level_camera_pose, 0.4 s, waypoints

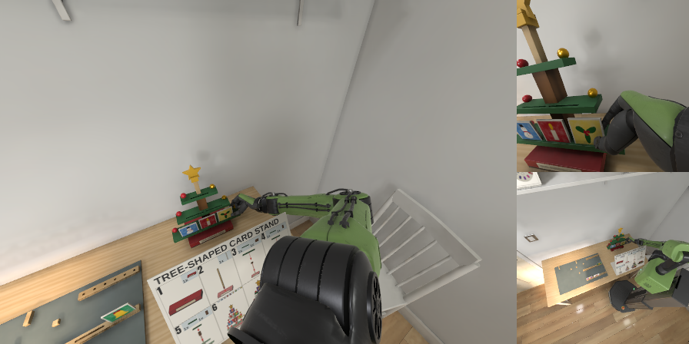R -121 636 504, -71 68 -19, -39 -15 91, 6, tips 15 32 124, 16 62 125, 6 44 74, -10 41 66. Base. Head -60 39. Camera 736, 0 63 78, 100 0 0
R470659376429568481461485591006t500500500i500500500m500500500r500500500 B500500500 E500500

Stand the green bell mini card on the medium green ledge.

R471659375431569479460487591007i500499500m500500499
